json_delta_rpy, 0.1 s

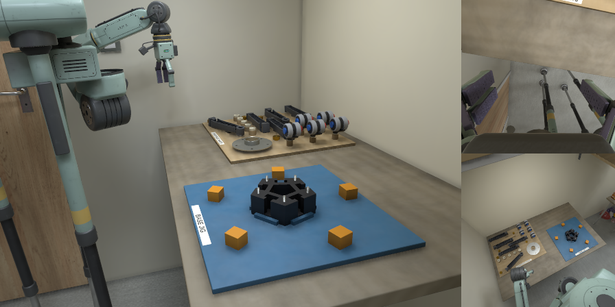R 462 211 235, 0 0 -100, 0 -100 0, 120. Base. Camera 181 -1030 419, 36 87 -35, 91 -40 -6

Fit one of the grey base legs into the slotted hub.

{"base": {"forward": 27.4, "left": 10.7, "turn_left": -1.5}}
